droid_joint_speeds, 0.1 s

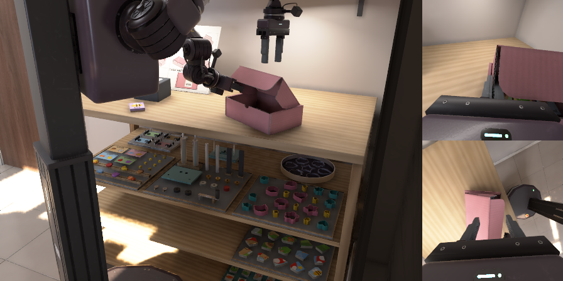R joints 128 -2 -133 68 -74 52 48, 552 -59 235, -8 -9 -99, -98 -19 9, 59. L joints 99 24 -125 116 -59 -72 3, 550 102 100, 91 4 -41, 6 -100 2, 2. Torso joints 733. Base. Camera -309 -1004 506, 51 76 -40, 83 -55 0

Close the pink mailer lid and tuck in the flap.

[-0.23, -0.45, -0.34, -0.59, 0.13, 0.67, 0.37, 0.46, -0.01, 0.01, 0.02, 0.01, -0.03, -0.01, 0.00, 0.99, -0.004, 0.000, 0.000, 0.00]
